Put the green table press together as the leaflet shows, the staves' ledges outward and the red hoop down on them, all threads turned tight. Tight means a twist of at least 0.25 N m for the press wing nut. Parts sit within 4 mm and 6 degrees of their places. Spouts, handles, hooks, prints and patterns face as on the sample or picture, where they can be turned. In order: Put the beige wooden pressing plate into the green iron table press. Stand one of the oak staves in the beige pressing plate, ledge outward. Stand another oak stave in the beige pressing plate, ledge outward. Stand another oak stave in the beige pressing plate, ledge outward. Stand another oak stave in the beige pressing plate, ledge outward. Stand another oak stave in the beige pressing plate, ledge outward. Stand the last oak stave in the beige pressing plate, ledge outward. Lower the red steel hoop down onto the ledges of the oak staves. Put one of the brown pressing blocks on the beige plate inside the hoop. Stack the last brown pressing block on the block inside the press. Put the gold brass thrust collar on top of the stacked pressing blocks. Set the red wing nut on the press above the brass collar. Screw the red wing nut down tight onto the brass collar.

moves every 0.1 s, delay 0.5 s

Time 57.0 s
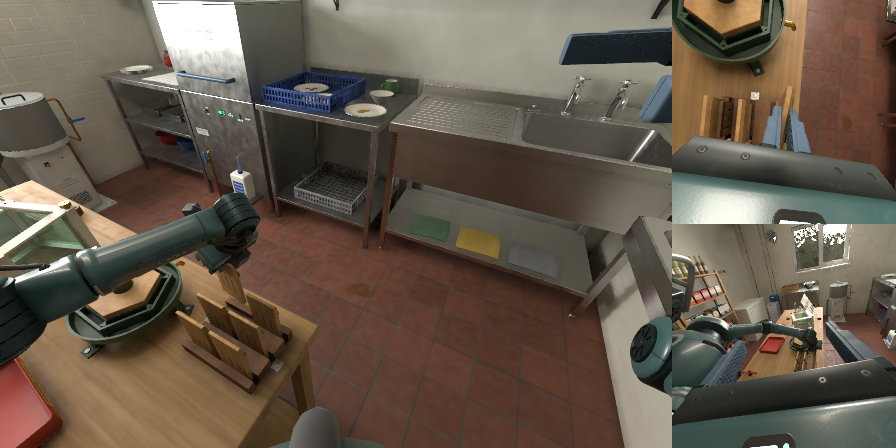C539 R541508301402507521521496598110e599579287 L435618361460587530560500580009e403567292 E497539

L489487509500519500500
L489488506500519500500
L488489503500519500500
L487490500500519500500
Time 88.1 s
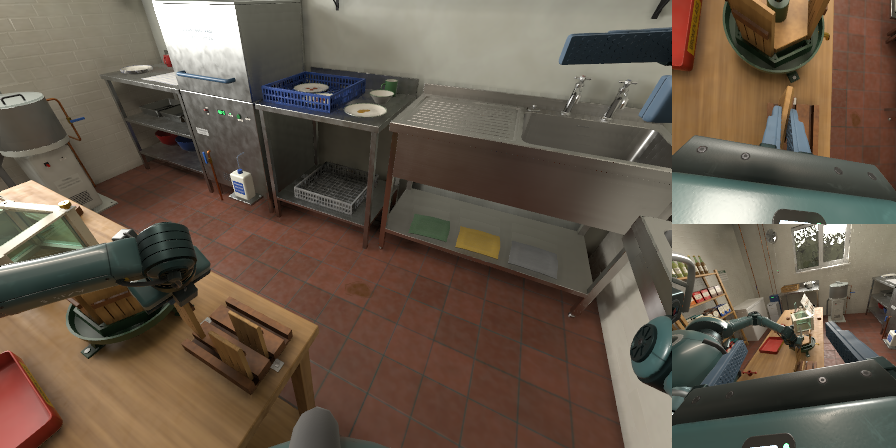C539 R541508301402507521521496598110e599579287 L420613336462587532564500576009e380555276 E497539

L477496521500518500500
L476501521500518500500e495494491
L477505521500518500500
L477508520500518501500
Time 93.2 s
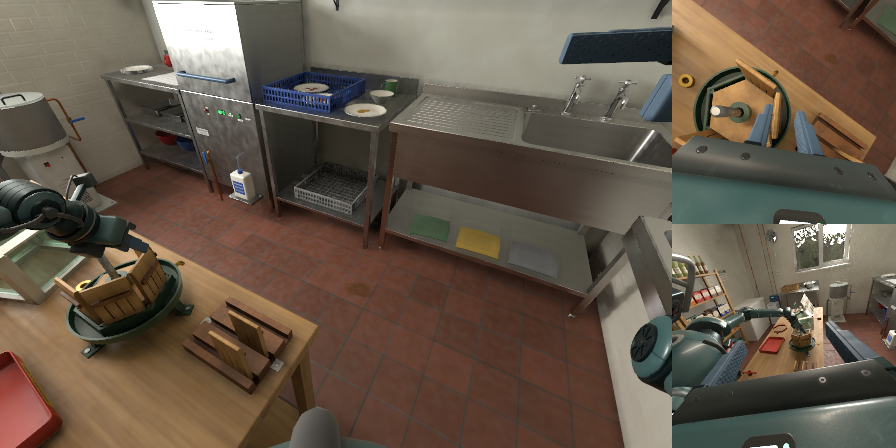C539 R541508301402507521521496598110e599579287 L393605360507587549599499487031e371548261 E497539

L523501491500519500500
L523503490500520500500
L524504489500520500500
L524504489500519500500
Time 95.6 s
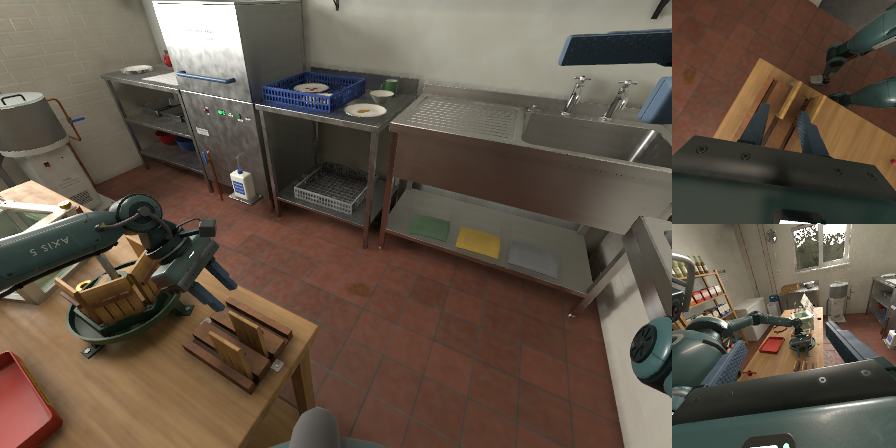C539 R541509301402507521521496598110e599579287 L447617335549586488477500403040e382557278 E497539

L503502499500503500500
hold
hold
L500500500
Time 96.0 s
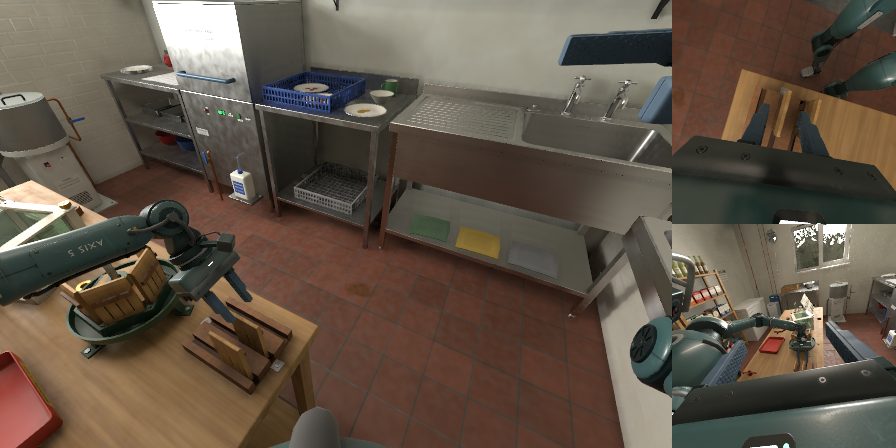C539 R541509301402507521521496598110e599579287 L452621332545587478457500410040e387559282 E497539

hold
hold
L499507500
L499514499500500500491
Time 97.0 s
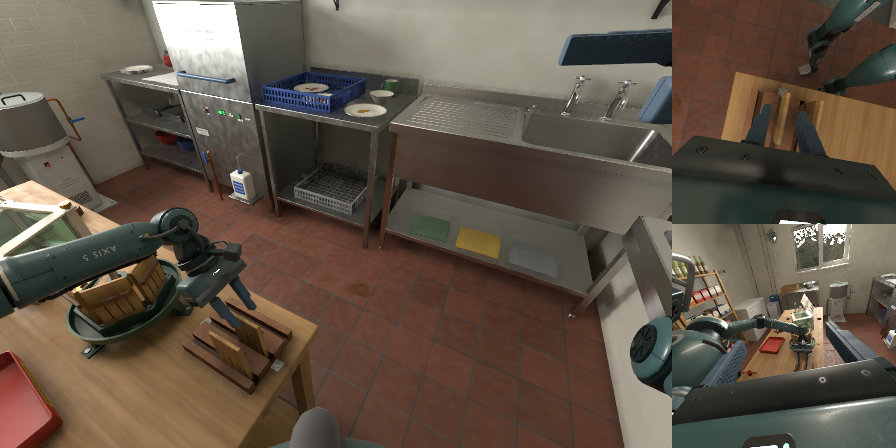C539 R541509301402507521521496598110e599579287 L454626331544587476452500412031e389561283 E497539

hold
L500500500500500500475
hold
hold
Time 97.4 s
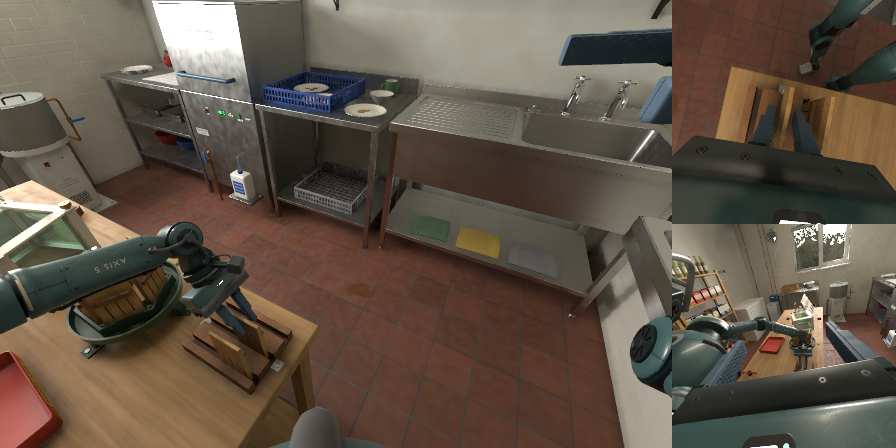C539 R541509301402507521521496598110e599579287 L453633331544587476452500412025e390564283 E497539

hold
hold
hold
hold
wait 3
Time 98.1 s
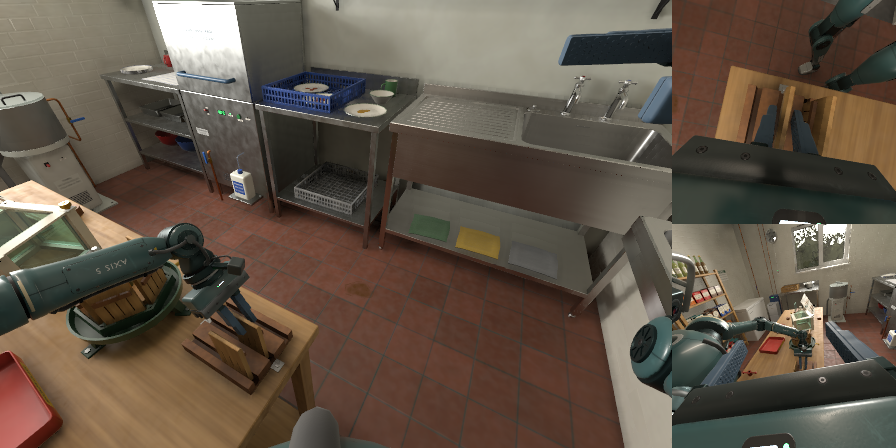C539 R541509301402507521521496598110e599579287 L453633331544587476452500412017e391565283 E497539

L500492500
L500482500
L497469501500498500500
L493458502500496500500
L485452505500490500500
L477451508500485500500e479474485
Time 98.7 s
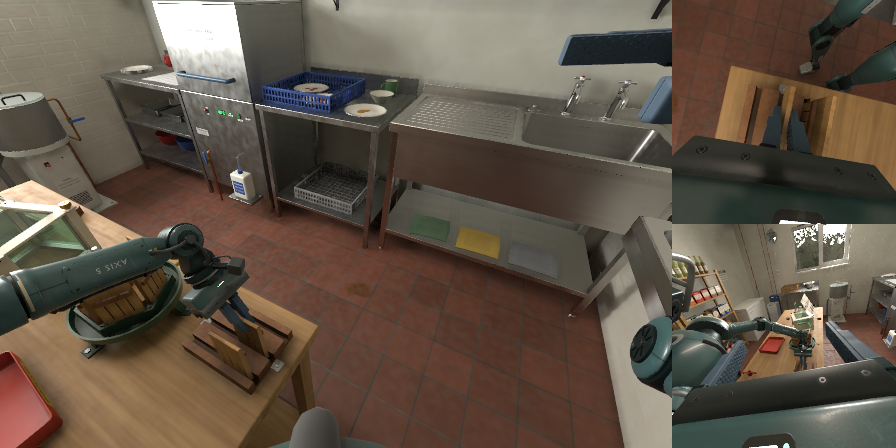C539 R541509301402507521521496598110e599579287 L453633331544587476452500412009e391565283 E497539

L471453510500482499500
L470454512500481499500
L469456513500481500500
L468457515500481500500
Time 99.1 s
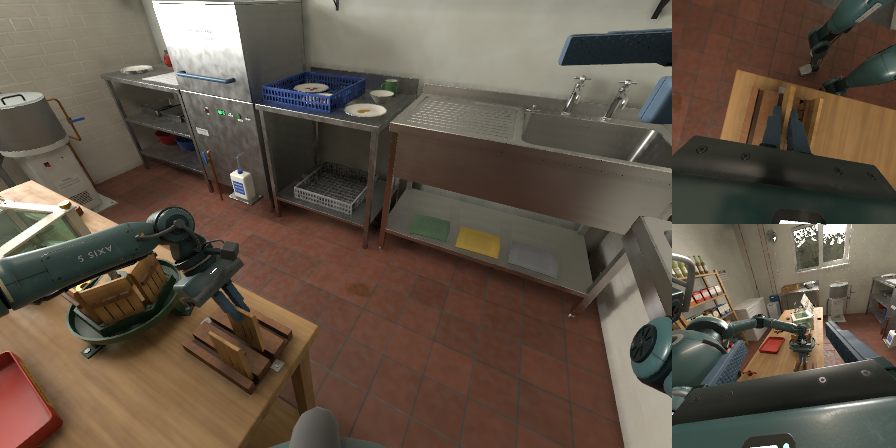C539 R541509301402507521521496598110e599579287 L452622331544587477455500411009e387560282 E497539

L466459516500481500500
L465462517500481500500
L465466519500481500500
L463469521500481500500
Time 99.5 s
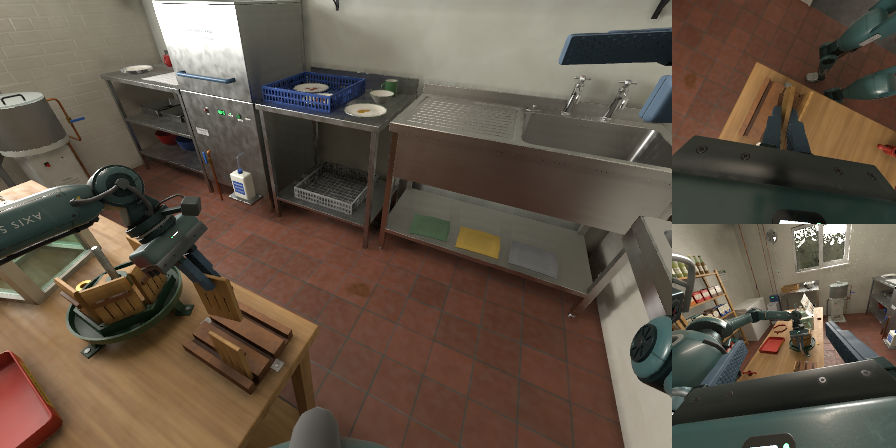C539 R541508301402507521521496598110e599579287 L441602335549587489478500403009e379550275 E497539

L462472523500481500500
L460475525500480500500
L458480527500480500500
L457485529500481500500
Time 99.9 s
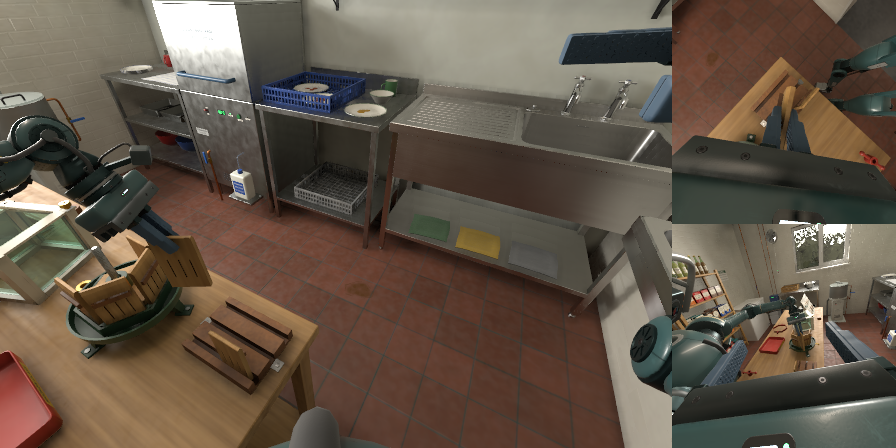C539 R541508301402507521521496598110e599579287 L427584342550587503505500400009e375544270 E497539

L456491532500481500500
L455495533500481500500
L454501531500481501500
L455506528501481501500
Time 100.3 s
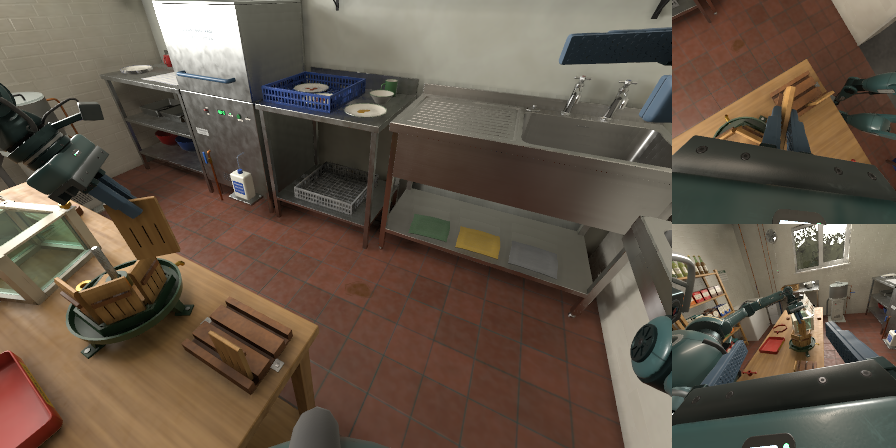C539 R541508301402507521521496598110e599579287 L411572351547587516533500406009e375540270 E497539

L458512523501481501500
L461516517500481501500
L464520510500480501500
L467524505500480501500
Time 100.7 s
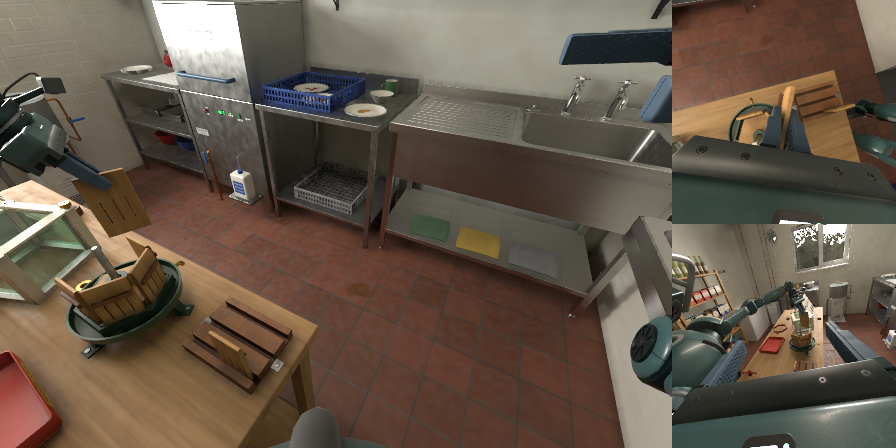C539 R541508301402507521521496598110e599579287 L392568364541587528558499419009e379537276 E497539

L468528498500480500500
L471530494501481500500
L474534488500481500500
L477536484500481500500
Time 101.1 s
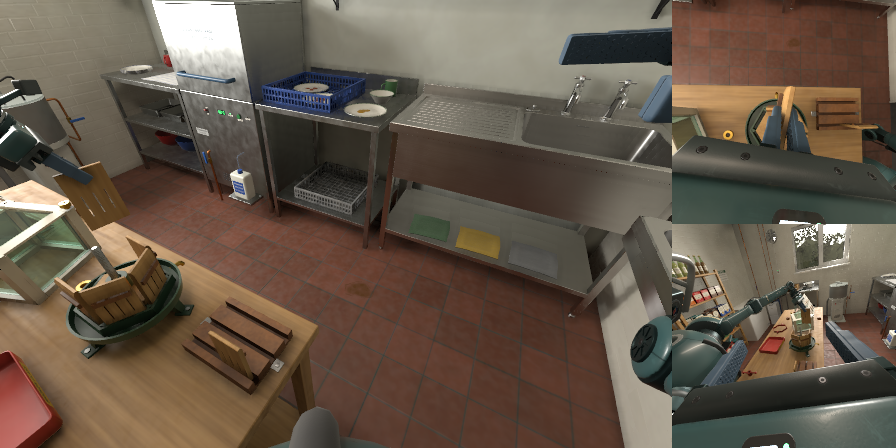C539 R541508301403507521521496598110e599579287 L375572374532587539578499437009e386536284 E497539

L479538480500481500500e479510469
L482538478500482500500e482508470
L486533479500485500500
L491524483500489500500
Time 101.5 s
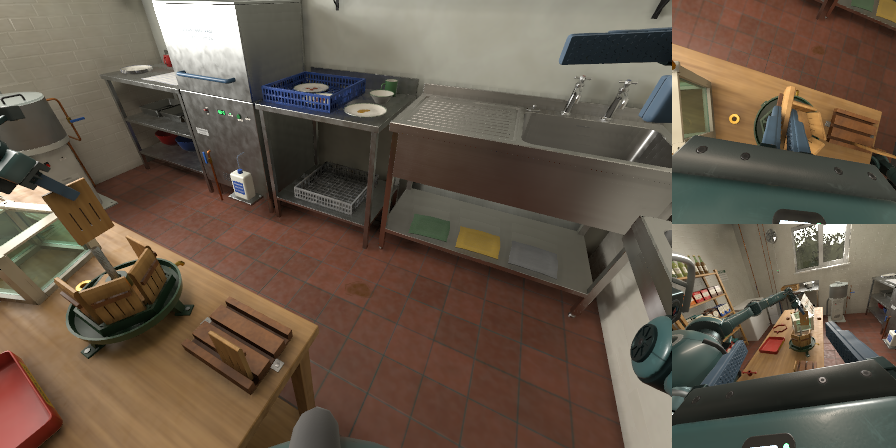C539 R541508301402507521521496598110e599579287 L361583374519587546593500462009e382540280 E497539

L494517488500493500500
L497510493500496500500
L498506496500498500500
L499503498500499500500
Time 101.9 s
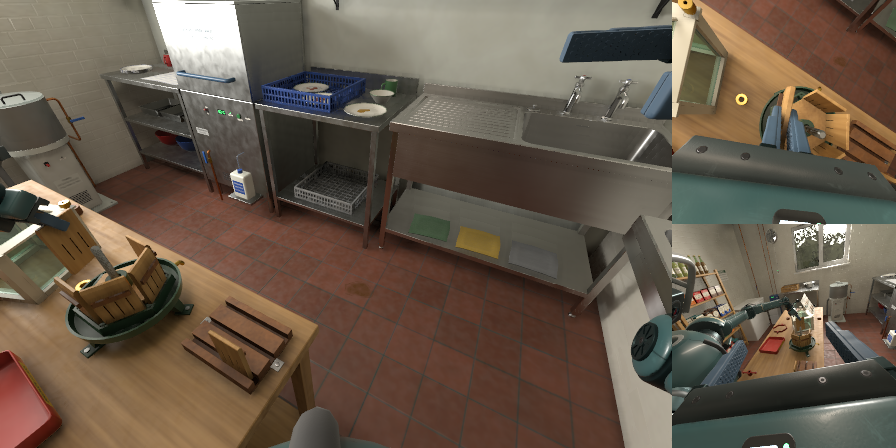C539 R541508301402507521521496598110e599579287 L353598366505587549599500489009e374545268 E497539

hold
hold
hold
L503504500499499500500
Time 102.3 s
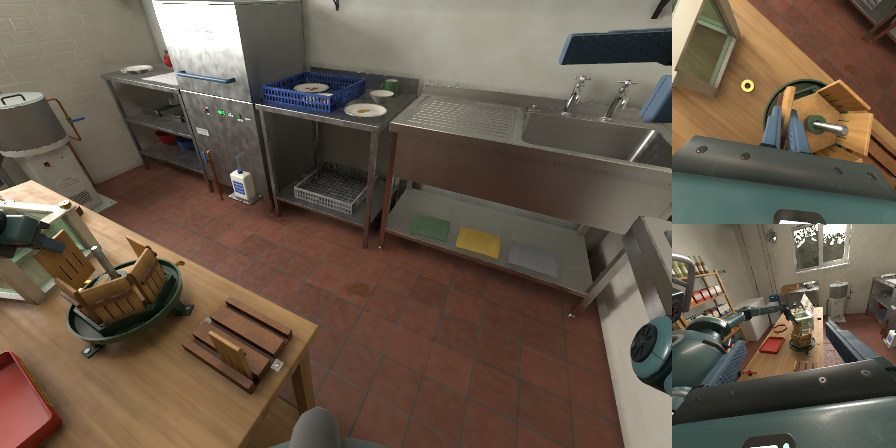C539 R541508301402507521521496598110e599579287 L350607361500587550600500501009e371547262 E497539

L507508500
L507513500
L504516500
L502516500
L501514500
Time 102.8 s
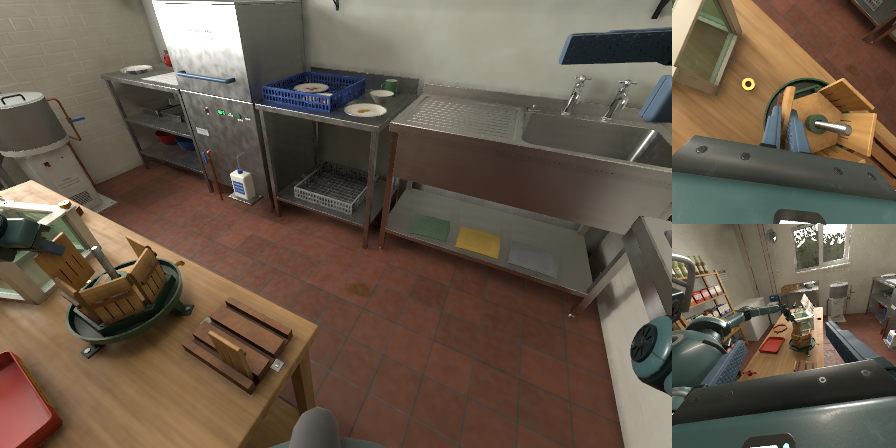C539 R541508301402507521521496598110e599579287 L349607360499587550600500502009e371548262 E497539

L501513500
L500513500
L500512500
L500510500
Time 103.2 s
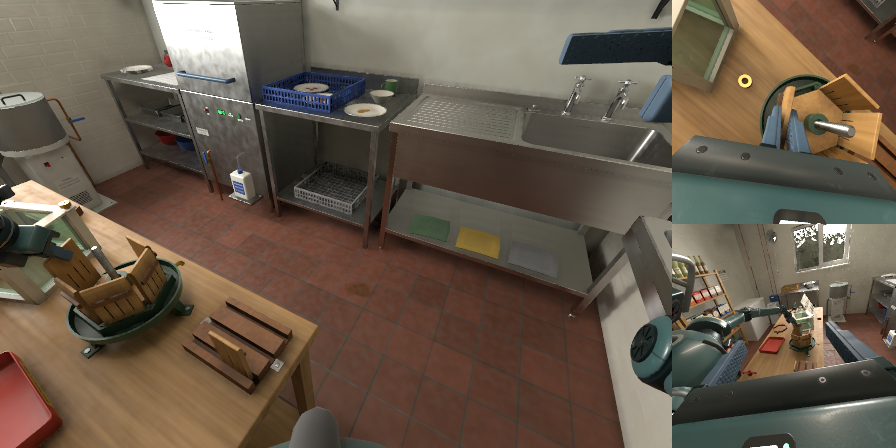C539 R541508301402507521521496598110e599579287 L352612360499587549600500503009e371549262 E497539

L500506500500500501500
hold
hold
hold
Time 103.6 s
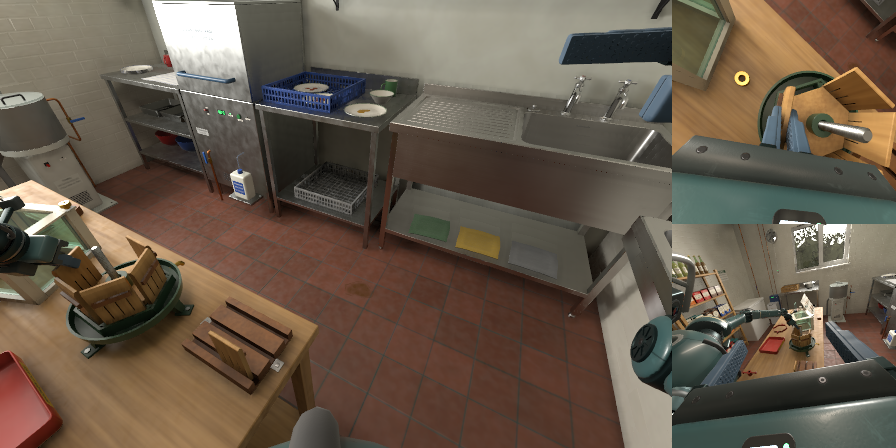C539 R541508301402507521521496598110e599579287 L352618360499587549600500503009e372551263 E497539

L500503499500500500515
hold
L500501500500500500500
hold
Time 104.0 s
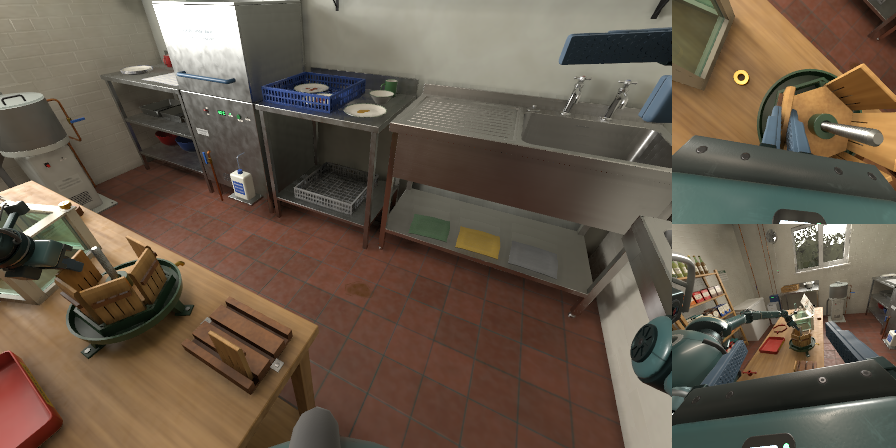C539 R541508301402507521521496598110e599579287 L352620360498587549600501503009e372552264 E497539

hold
hold
L500493501
L500483500500500500504
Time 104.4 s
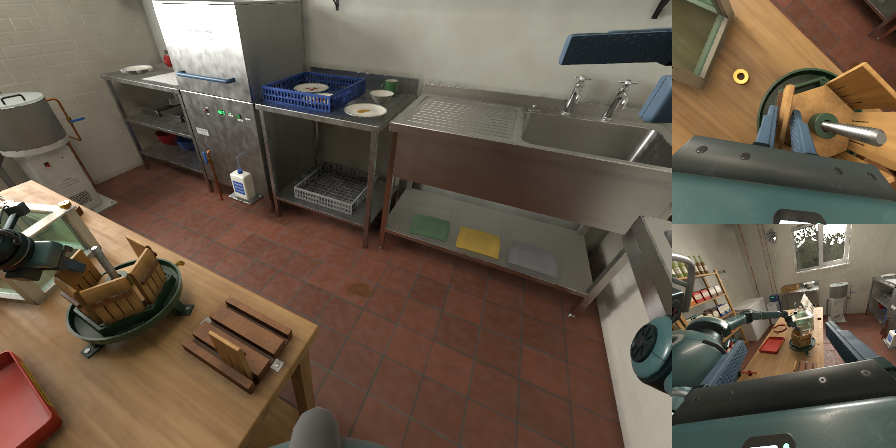C539 R541508301402507521521496598110e599579287 L352621360498587549600500503023e372552263 E497539

L499470497500502500500
L499463491500505500503
L501469482500511500500
L504480475500516500500
L508488473500519500500
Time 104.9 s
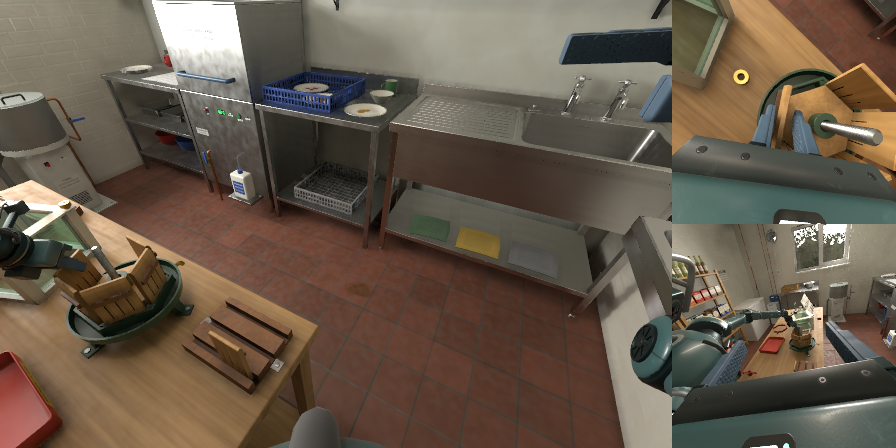C539 R541508301402507521521496598110e599579287 L352619360498587549600501503024e372552263 E497539

L513492474500519500500
L518494475500519500500
L521496477500519500503
L525497479500520499500
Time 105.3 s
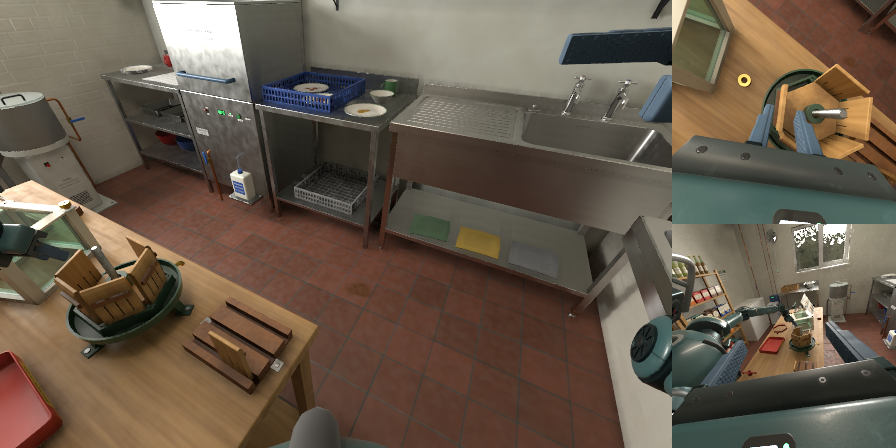C539 R541508301402507521521496598110e599579287 L352606355503587549600501492030e369547258 E497539

L527499480500519499500
L530501481499519500500
L532502482499519500500
L534503483500520500500
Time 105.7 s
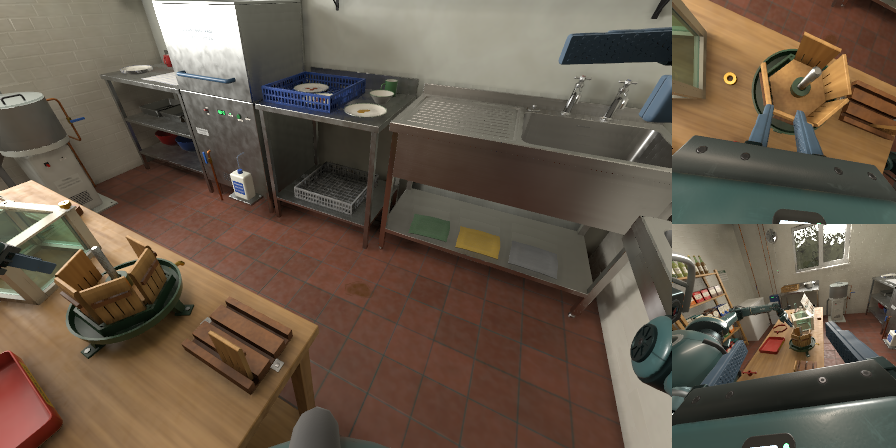C539 R541508301402507521521496598110e599579287 L358603344516587546594501465030e366545247 E497539

L535504483500519499503
L537505484500519500500
L538505485500519500504
L538506487500519500500
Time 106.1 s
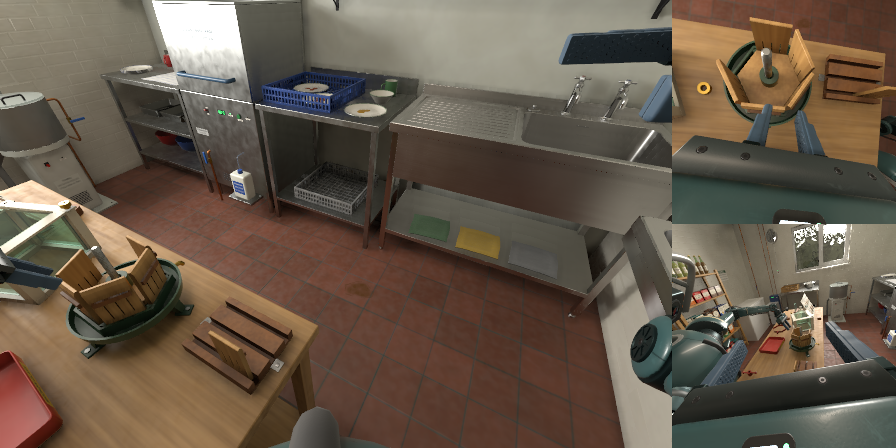C539 R541508301402507521521496598110e599579287 L370602336529587540580501440033e365544241 E497539

L537506488499519499500
L537507488499520500500
L537508490500520500500
L538509491500519500503e502502515
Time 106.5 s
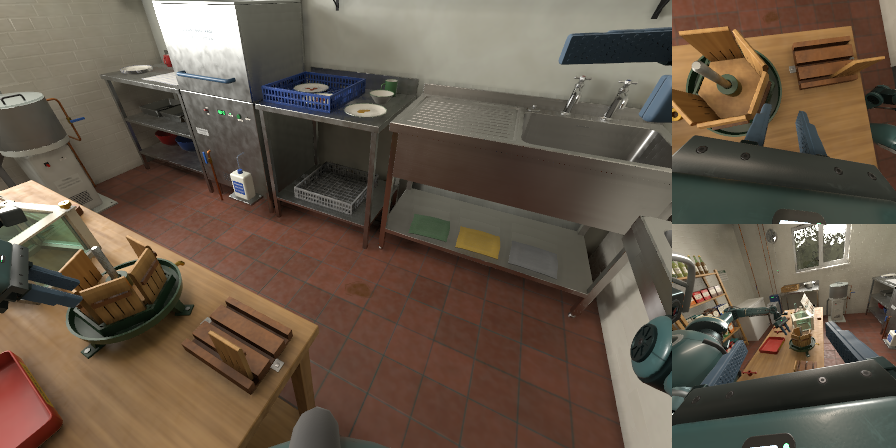C539 R541508301402507521521496598110e599579287 L385604329539587530560501420037e364543238 E497539

L538509492500519499500
L536508494500519500500
L536510494500519500500
L537511496500519500500
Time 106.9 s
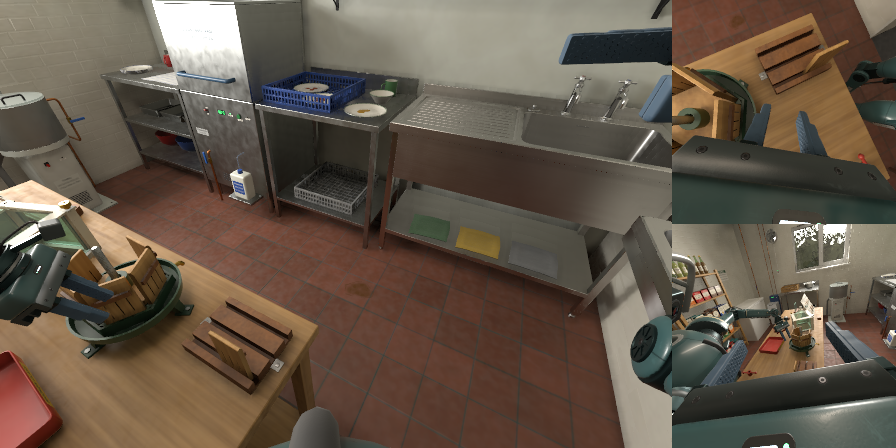C539 R541508301402507521521496598110e599579287 L401607323546587518535500406037e365544240 E497539

L536512497499519500500
L536512498499519500500
L536512499500519500500
L535512500500519500500
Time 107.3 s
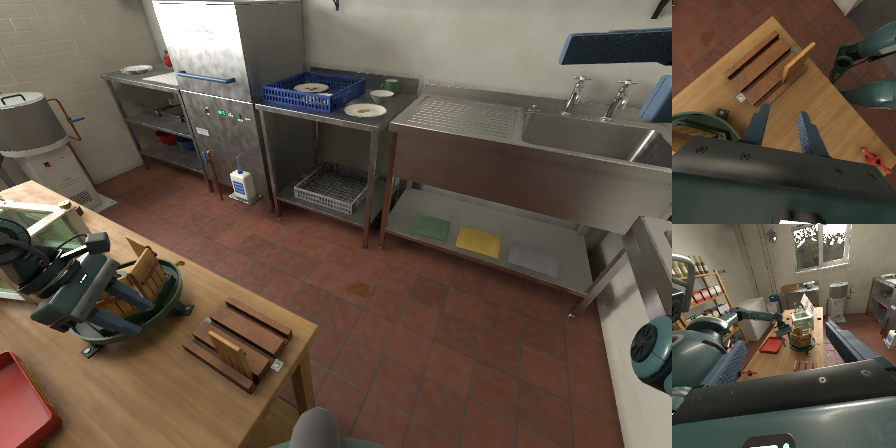C539 R541508301402507521521496598110e599579287 L417611320549587504508500400040e366546247 E497539

L533512501500518500500
L527510502500514499500
L519508501500510500500
L513506501500507500500
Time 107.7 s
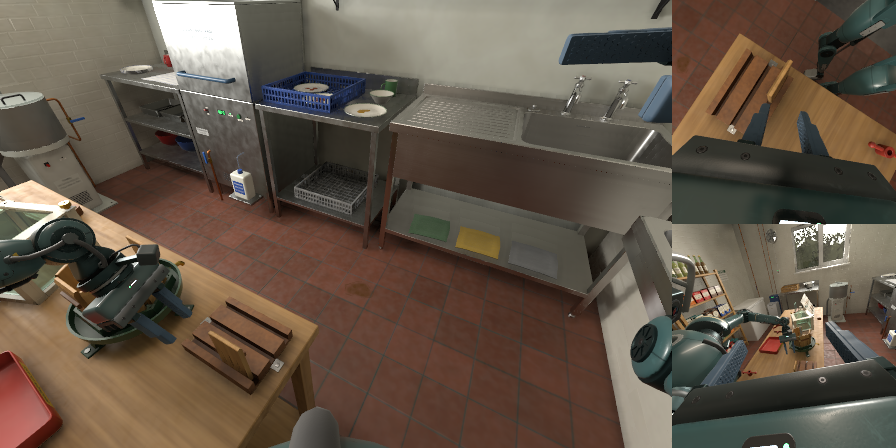C539 R541508301402507521521496598110e599579287 L432616319549587490480500402040e370551258 E497539

L509504501501505500500
L505502501
L502501500500501500500
L501500500
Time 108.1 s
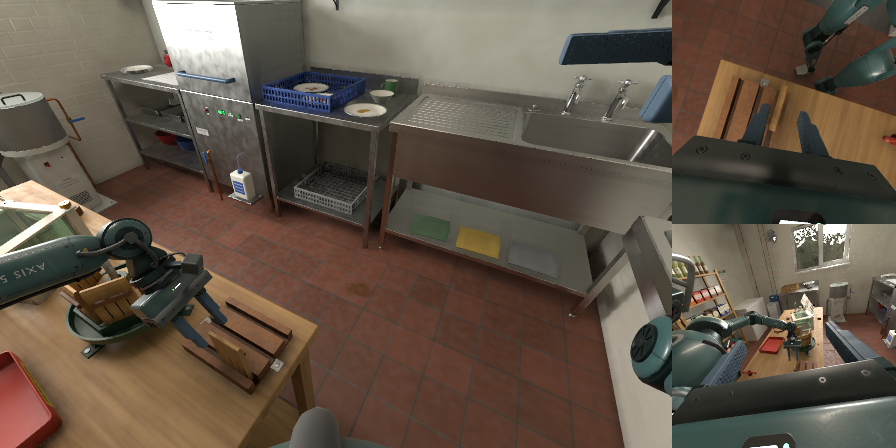C539 R541508301402507521521496598110e599579287 L444620319545587479458500409040e377556270 E497539

hold
hold
hold
L499507499
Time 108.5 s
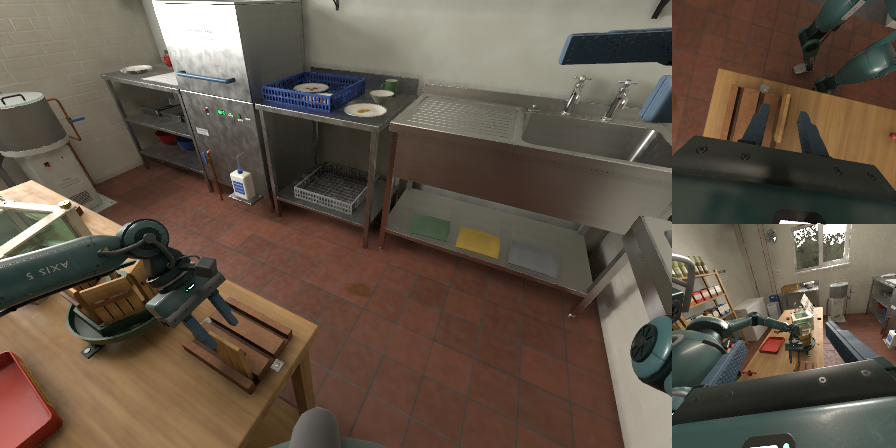C539 R541508301402507521521496598110e599579287 L448622320544587477453500412040e380557274 E497539

L498514498500501500491
L499519498
L500520500500500500490
L500520500
L500516500
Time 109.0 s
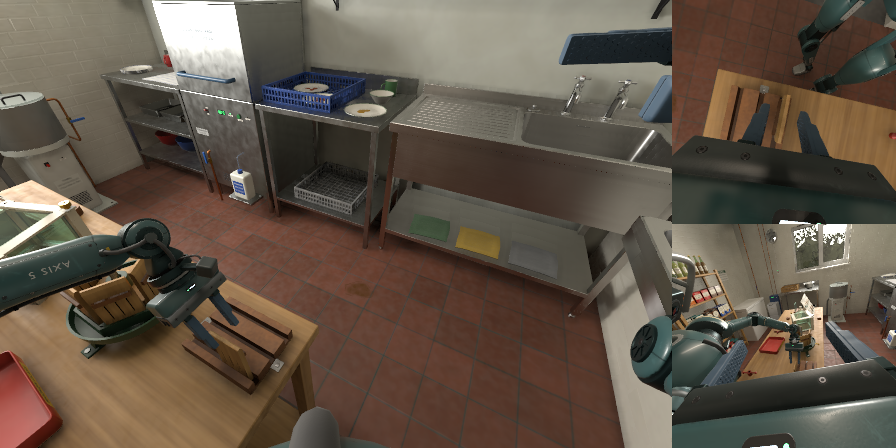C539 R541508301402507521521496598110e599579287 L448622320544587476452500412040e380557274 E497539

L500509500
hold
hold
L500500500500500500475
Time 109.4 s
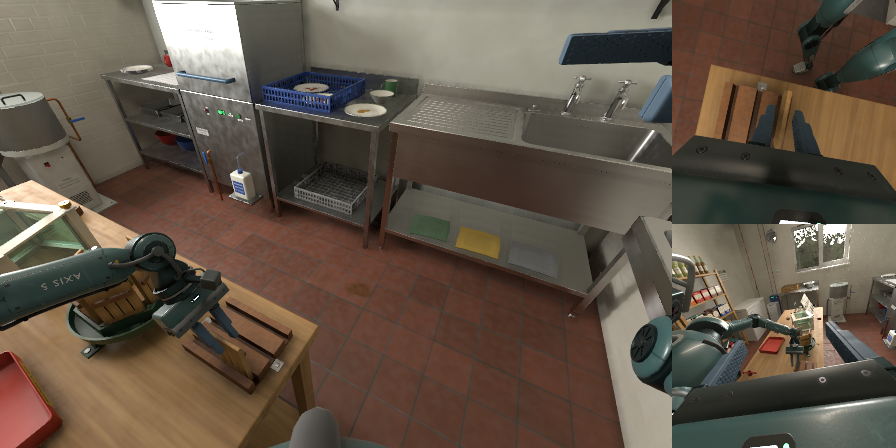C539 R541508301402507521521496598110e599579287 L448630319544587476452500413025e381560274 E497539

hold
hold
hold
hold
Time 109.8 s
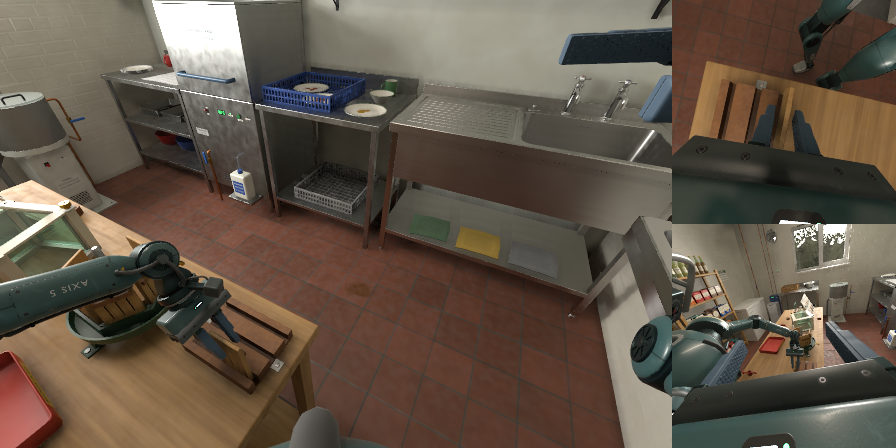C539 R541508301402507521521496598110e599579287 L447633319544587476452500412025e382562275 E497539

hold
hold
hold
L500492500e498493501
